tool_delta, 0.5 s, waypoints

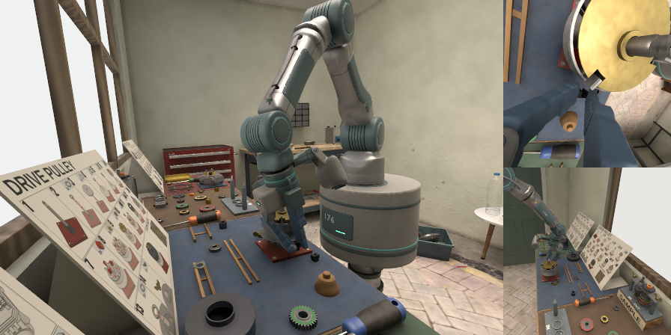R 91 249 492, 26 96 11, 88 -28 38, 14. Base. Camera 300, -1 16 99, 100 5 0

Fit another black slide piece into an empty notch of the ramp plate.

R508530409500493523495 B500500500
